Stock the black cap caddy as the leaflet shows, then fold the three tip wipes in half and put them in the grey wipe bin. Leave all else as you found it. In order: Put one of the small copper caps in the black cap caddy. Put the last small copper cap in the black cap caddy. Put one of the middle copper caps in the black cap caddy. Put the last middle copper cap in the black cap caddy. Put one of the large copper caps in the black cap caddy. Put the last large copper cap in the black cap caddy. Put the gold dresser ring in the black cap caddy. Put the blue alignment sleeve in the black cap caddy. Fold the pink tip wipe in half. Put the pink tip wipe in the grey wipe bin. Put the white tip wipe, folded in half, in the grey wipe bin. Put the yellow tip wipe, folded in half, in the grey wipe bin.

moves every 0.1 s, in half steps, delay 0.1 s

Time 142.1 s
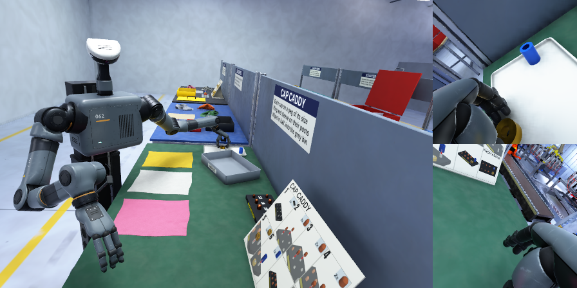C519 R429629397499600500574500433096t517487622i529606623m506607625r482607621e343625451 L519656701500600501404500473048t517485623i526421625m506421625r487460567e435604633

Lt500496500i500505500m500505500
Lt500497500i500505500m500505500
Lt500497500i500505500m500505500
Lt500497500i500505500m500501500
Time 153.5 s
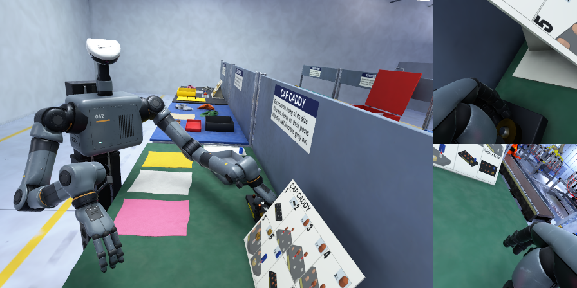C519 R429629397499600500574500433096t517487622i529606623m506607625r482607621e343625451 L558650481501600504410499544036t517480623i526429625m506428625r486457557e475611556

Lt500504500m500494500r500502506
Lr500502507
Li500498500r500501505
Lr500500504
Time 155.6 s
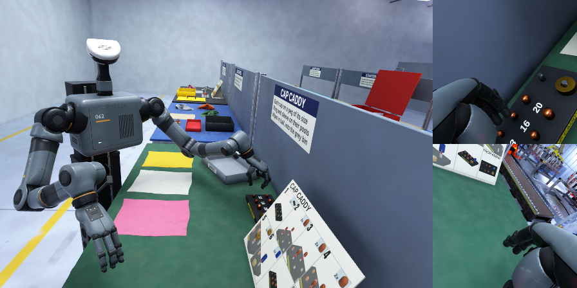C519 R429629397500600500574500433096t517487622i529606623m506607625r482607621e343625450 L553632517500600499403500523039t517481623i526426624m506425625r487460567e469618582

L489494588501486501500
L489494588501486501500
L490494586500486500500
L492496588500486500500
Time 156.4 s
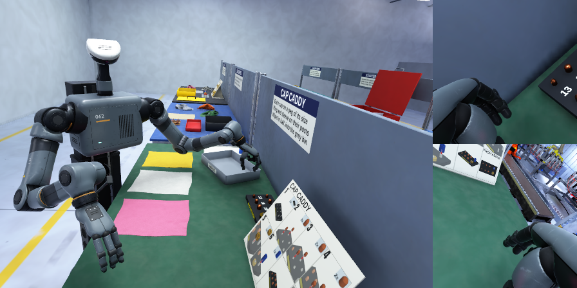C519 R429629397500600500574500433096t517487622i529606623m506607625r482607621e343625450 L548630557500600499400500501039t517481623i526426624m506425625r487460567e455621601

L495498588503486500500
L496498589501484501500
L497500588500484500500
L497500588500486500500e477492528
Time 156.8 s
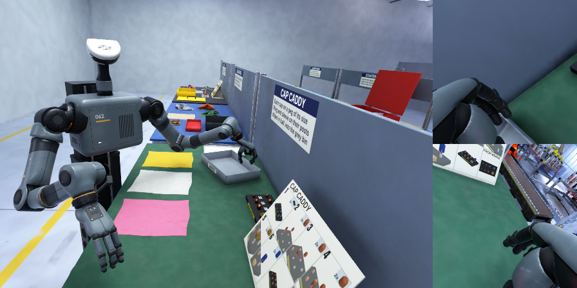C519 R429629397500600500574500433096t517487622i529606623m506607625r482607621e343625450 L547629576500600500401500490039t517481623i526426624m506425625r487460567e449621608

L499498589501486501500
L500498588501484501500
L500500588500482500500
L502500589501482499500
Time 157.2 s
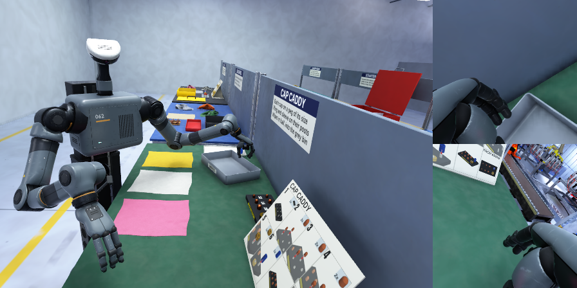C519 R429629397500600500574500433096t517487622i529606623m506607625r482607621e343625451 L547629596499600500402499478039t517481623i526426624m506425625r487460567e445620613

L502500589501482499500
L503500588500480500500
L502500586500480500500
L503500588503482500500
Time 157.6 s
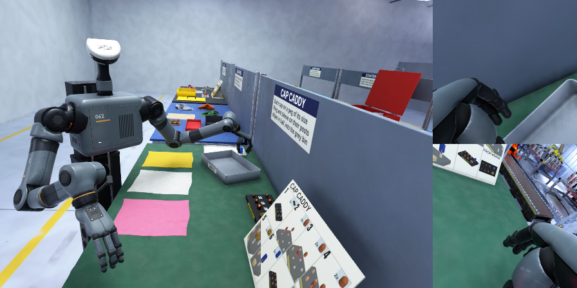C519 R429629397500600500574500433096t517487622i529606623m506607625r482607621e343625451 L547630616500600499407499464039t517481623i526426624m506425625r487460567e442618616

L503500588503482500500
L503500588501480499500
L504500586500480500500
L506500588500482500500e510480518
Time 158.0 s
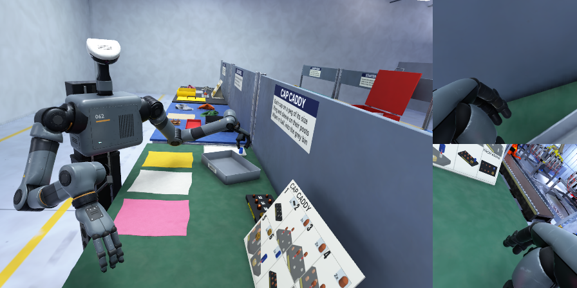C519 R429629397500600500574500433096t517487622i529606623m506607625r482607621e343625451 L548630635500600500413499451039t517481623i526426624m506425625r487460567e443616619

L506502588501482499500e510478518
L504502589501480499500
L506502588501480499500
L507504586501482499500
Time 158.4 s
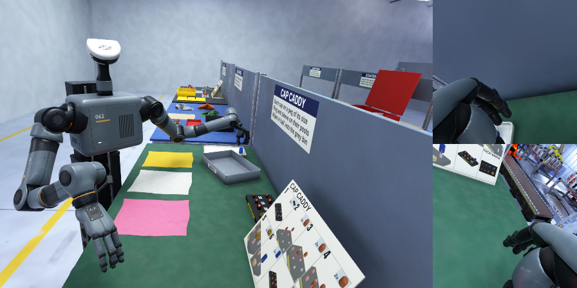C519 R429629397500600500574500433096t517487622i529606623m506607625r482607621e343625450 L549630655499600499421499439039t517481623i526426624m506425625r487460567e446611622

L510508586501484499500
L509514585501486499500
L507524569503488500500
L504532552503490500500
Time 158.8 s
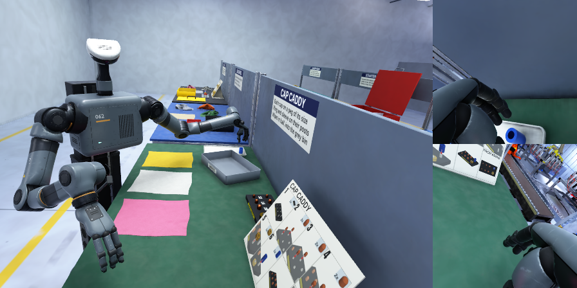C519 R429629397500600500574500433096t517487622i529606623m506607625r482607621e343625451 L550632674500600499429499430039t517481623i526426624m506425625r487460567e452605624

L504530527501494499500
L503524508
L501512501
hold
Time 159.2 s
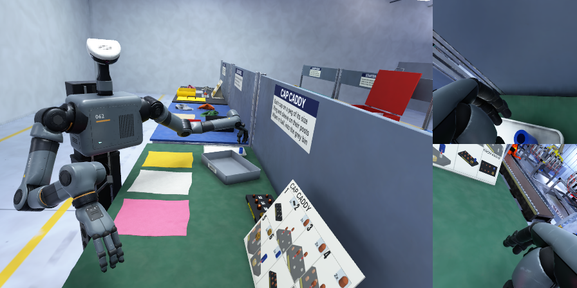C519 R429629397499600500574500433096t517487622i529606623m506607625r482607621e343625451 L551639682500600499433499426039t517481623i526426624m506425625r487460567e455603624

hold
L501502499
L501506499
L501510499
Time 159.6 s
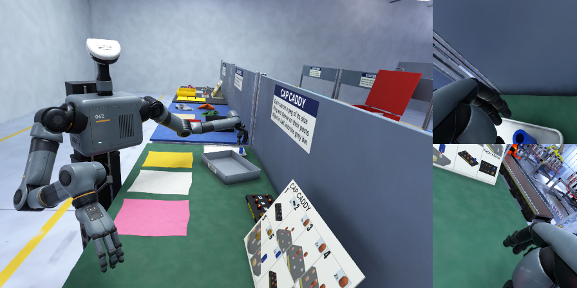C519 R429629397499600500574500433096t517487622i529606623m506607625r482607621e343625451 L552640682500600500433500426039t517481623i526426624m506425625r487460567e455603624

L500516500
L500520500
L503522500501498501500
L503524500
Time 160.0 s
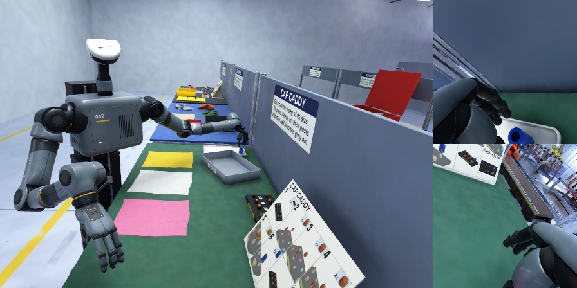C519 R429629397499600500574500433096t517487622i529606623m506607625r482607621e343625450 L552643681500600500433500426039t517481623i526426624m506425625r487460567e455604623

L500522500501500499500
L497524500
L500522500
L500520500
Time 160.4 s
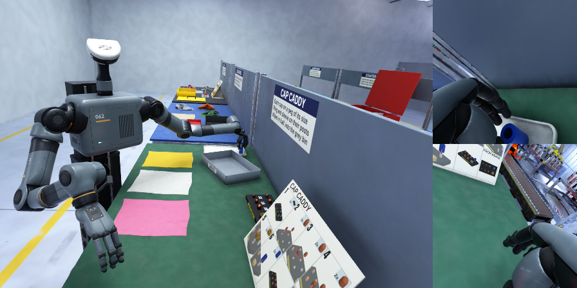C519 R429629397499600500574500433096t517487622i529606623m506607625r482607621e343625450 L552649682500600500433500426039t517481623i526426624m506425625r487460567e455605622

L500518500
L500512500
L500506500
hold
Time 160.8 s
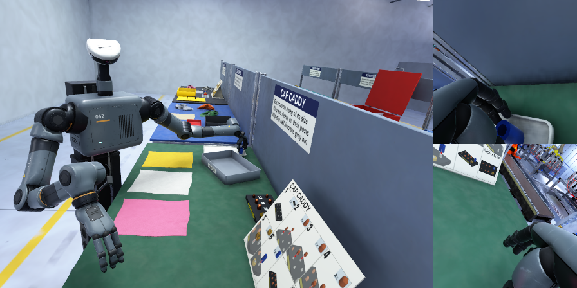C519 R429629397499600500574500433096t517487622i529606623m506607625r482607621e343625450 L552652682500600500433500426039t517481623i526426624m506425625r487460567e456605621

hold
L500500500
hold
Lt500498500i500502500m500503500
Lt500496500i500504500m500505500
Li500504500m500505500
Lt500496500i500504500m500505500
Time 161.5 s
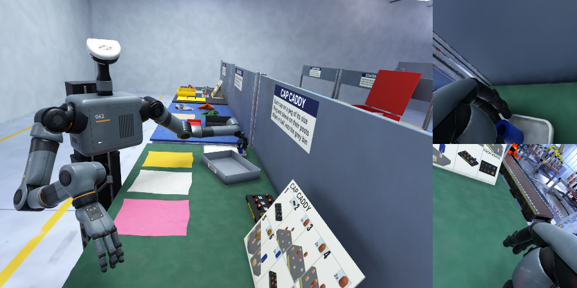C519 R429629397499600500574500433096t517487622i529606623m506607625r482607621e343625450 L552652682500600501433500426035t517479623i526428624m506428625r487460567e456605621

Li500504500m500505500
Lt500497500i500504500m500505500
Lt500497500i500504500m500505500
Lt500497500i500504500m500505500
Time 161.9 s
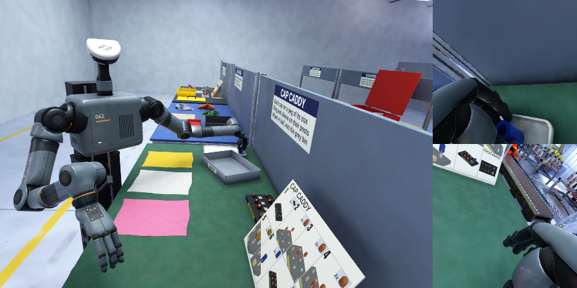C519 R429629397499600500574500433096t517487622i529606623m506607625r482607621e343625450 L552652682500600501433500426026t517475623i525433624m506434625r487460567e456605621

Lt500501500i500504500m500500499
Li500505500
Lt500499500i500500499m500502499
Lt500493499i500500499m500504499r500500499
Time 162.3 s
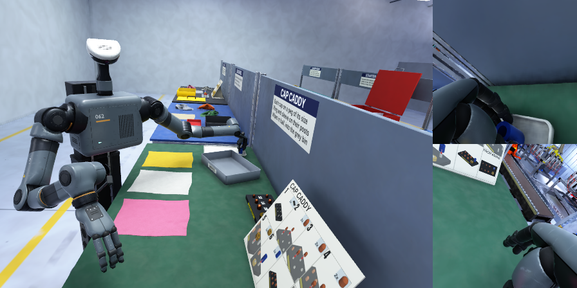C519 R429629397499600500574500433096t517487622i529606623m506607625r482607621e343625450 L552652682500600501433500426024t517476624i525437625m506435624r487460567e456605621

Lt500490498i500501499m500505499r500500497
Lt500493499
Lr500500497
Lt500493499i500503500m500505499r500500497
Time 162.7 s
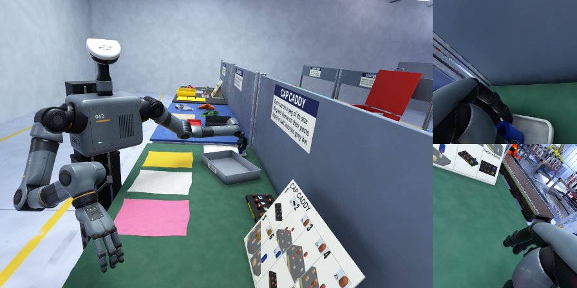C519 R429629397499600500574500433096t517487622i529606623m506607625r482607621e343625450 L552652682500600501433500426022t517474623i525436624m506436624r487460565e456605621

Lr500500497
Lt501492498r500500497
Lm500505498r500500497
hold
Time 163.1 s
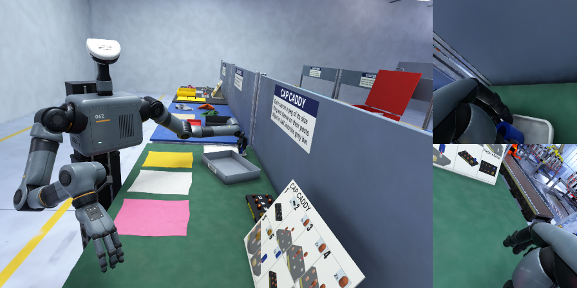C519 R429629397499600500574500433096t517487622i529606623m506607625r482607621e343625451 L552652682500600501433500426021t517474624i525437625m506436625r487460561e456605621

Lm500506498r500499498
Lt500492498i500503499r500499498
L500492500t500491498
L500478500r500499499
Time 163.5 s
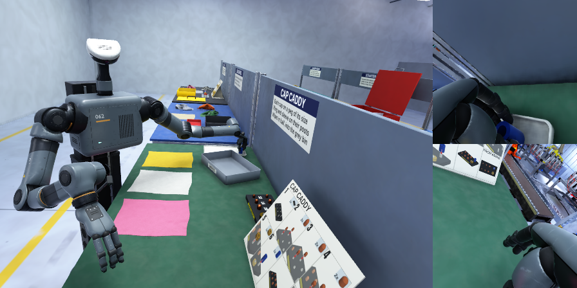C519 R429629397499600500574500433096t517487622i529606623m506607625r482607621e343625451 L552652682500600501433500426021t517474623i525437624m506437625r487459558e456605621

L499456499r500499499
L497440494500502500500r500499499
L491430480499506501500t500490498
L487428465499510501500m500506497
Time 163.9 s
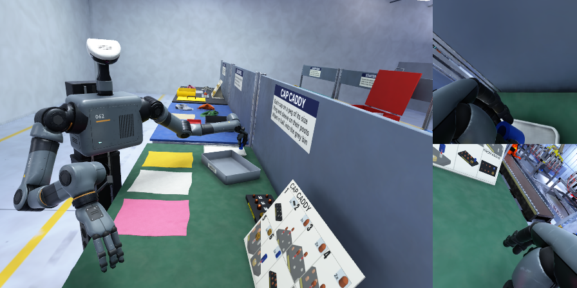C519 R429629397499600500574500433096t517487622i529606623m506607625r482607621e343625450 L552642681500600501432500426021t517474623i525437624m506437625r486458557e455604623

L486442446499512501500i500503499m500507497e469510511
L486458429499514501500
L487474419499518501500
L491484415499520501500
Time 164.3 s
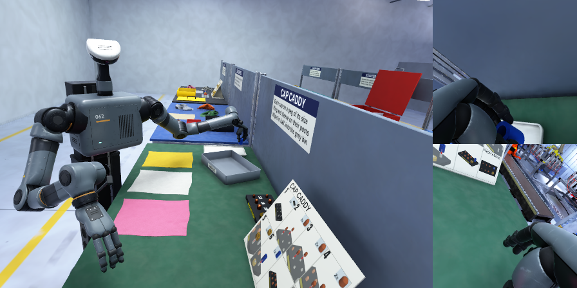C519 R429629397499600500574500433096t517487622i529606623m506607625r482607621e343626450 L549630668500600500425500434021t517474623i525437624m506437625r486457556e449607625

L494490412499520501500
L494492412499518501500
L494494412499516501500
L496496411499516501500
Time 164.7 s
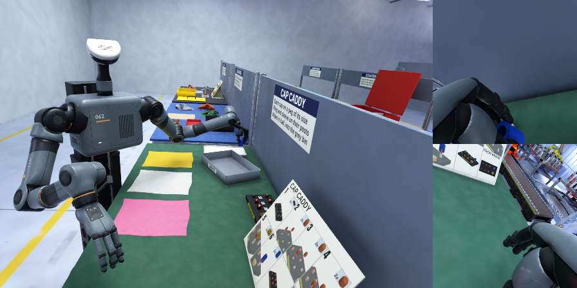C519 R429629397499600499574500433096t517487622i529606623m506607625r482607621e343625450 L547627649500600501417500445021t517474623i525437624m506437625r486457556e444612622

L496496411497518500500
L496496411497518500500
L497498412499516501500
L498498414500516500500e500506492
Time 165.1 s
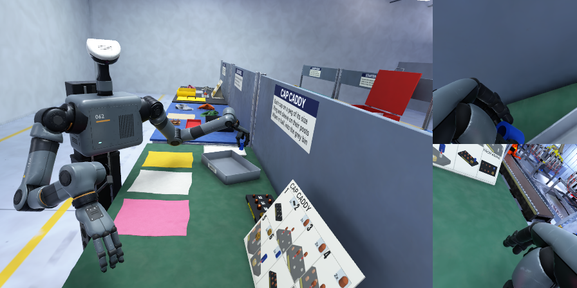C519 R429629397499600500574500433096t517487622i529606623m506607625r482607621e343625450 L546626629500600500410500456021t517474623i525437624m506437625r486457556e442616619

L498498414500516500500
L497498412499516501500
L497500412499516501500
L500500412499516501500
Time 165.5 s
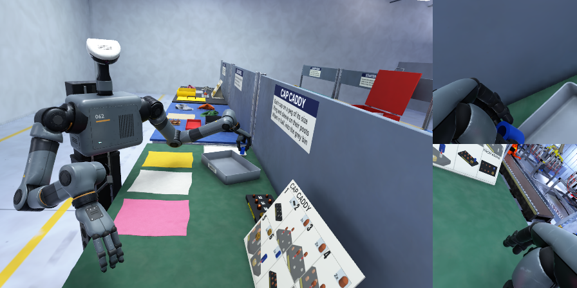C519 R429629397499600500574500433096t517487622i529606623m506607625r482607621e343625450 L546626610500600500406500467021t517474623i525437624m506437625r486457556e443618616

L503500415499516501500
L505498415500514500500
L507498414499514499500
L508500412497514500500
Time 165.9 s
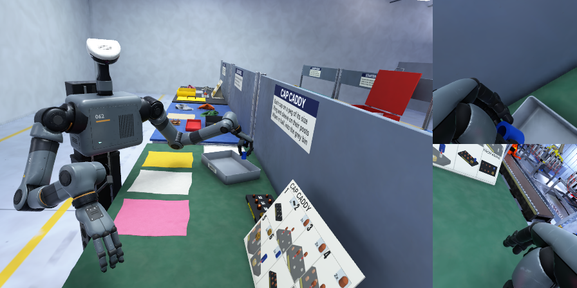C519 R429629397499600500574500433096t517487622i529606623m506607625r482607621e343625451 L547626590500600500402500478021t517474623i525437624m506437625r486457556e447619612

L510502414499514501500
L514500415500514500500
L514500415500514500500e534494477
L514500415500516500500
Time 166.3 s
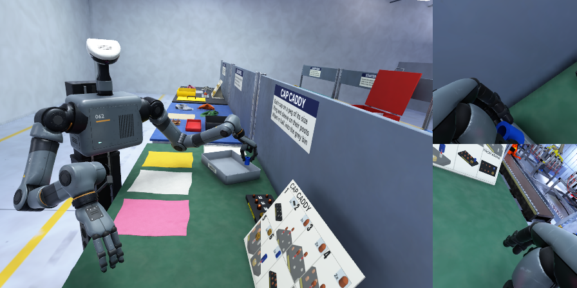C519 R429629397499600499574500433096t517487622i529606623m506607625r482607621e343625451 L549626571500600500401500489021t517474623i525437624m506437625r486457556e453619606

L518500417499516499500
L520500415499514499500
L520500415500514500500
L520500415500514500500
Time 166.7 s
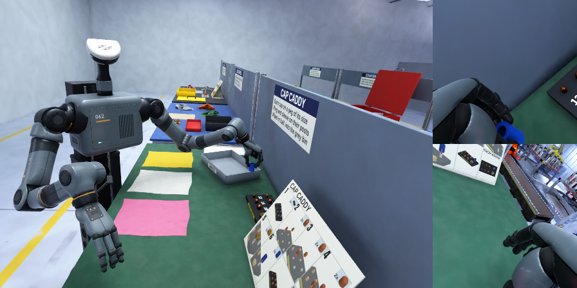C519 R429629397499600499574500433096t517487622i529606623m506607625r482607621e343625450 L553626552500600500400500500021t517474623i525437624m506437625r486457556e461618600

L521500417497514500500
L521500417497514500500
L521500417499514499500
L522498418499514499500
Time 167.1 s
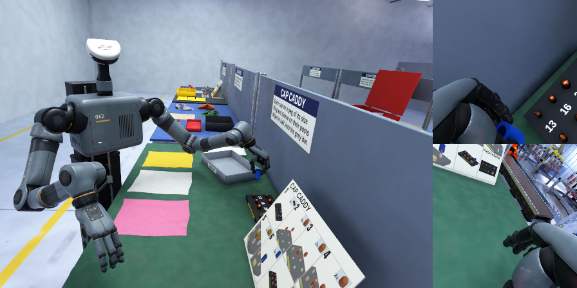C519 R429629397499600499574500433096t517487622i529606623m506607625r482607621e343625450 L558626533499600500401499511021t517474623i525437624m506437625r486457556e469616590

L522498418500514500500
L522500418500514500500
L522500418499512499500
L524500416499512499500
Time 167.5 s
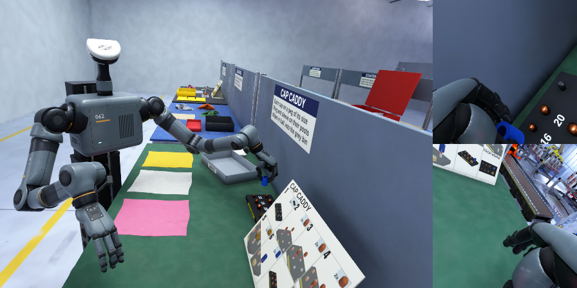C519 R429629397499600499574500433096t517487622i529606623m506607625r482607621e343625450 L563626515499600500402499522021t517474623i525437624m506437625r486457556e476611578

L525502418500512497500
L528504418500510497500
L529508419499508499500
L529512422497510497500
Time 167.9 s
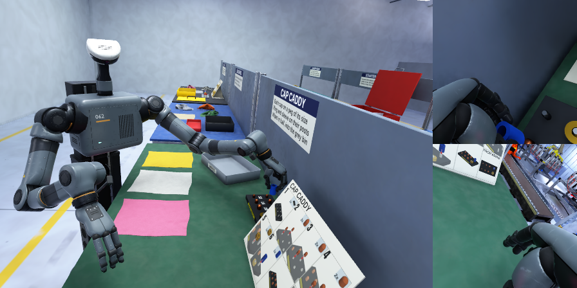C519 R429629397499600499574500433096t517487622i529606623m506607625r482607621e343625450 L570626496500600501405499530021t517474623i525437624m506437625r486457556e481605563

L521520433497510497500
L513528448500508497500
L506528472
L500522489499502499500
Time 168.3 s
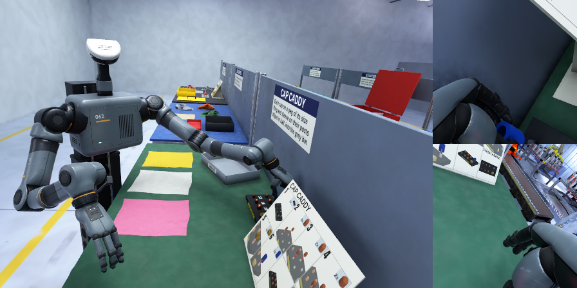C519 R429629397499600499574500433096t517487622i529606623m506607625r482607621e343625450 L574631483501600501407500536021t517474623i525437624m506437625r486457556e483598550

L500512500
hold
L500502500
Lt501490498i500502500m500508497
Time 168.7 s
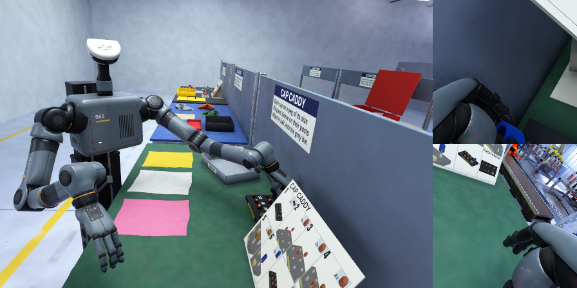C519 R429629397499600500574500433096t517487622i529606623m506607625r482607621e343625450 L574633482501600500407501536021t517474623i525437624m506437625r486457556e482598549

hold
L499512501
L499524501
L497530500
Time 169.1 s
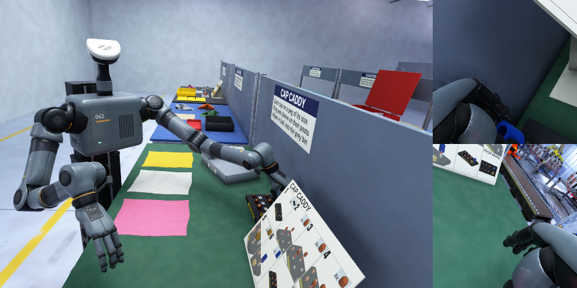C519 R429629397500600500574500433096t517487622i529606623m506607625r482607621e343625450 L574635482501600500407501536021t518474623i525437625m506437625r486457556e482598549

L499526499501498499500
L499516499
L500506500
L499506501
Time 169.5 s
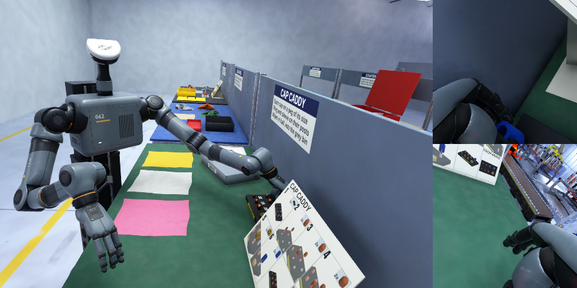C519 R429629397499600500574500433096t517487622i529606623m506607625r482607621e343625450 L574640482502600501407501536021t518474623i525437625m506437625r486457556e481599549

L499508501
L500510500
L500512500
L500512500
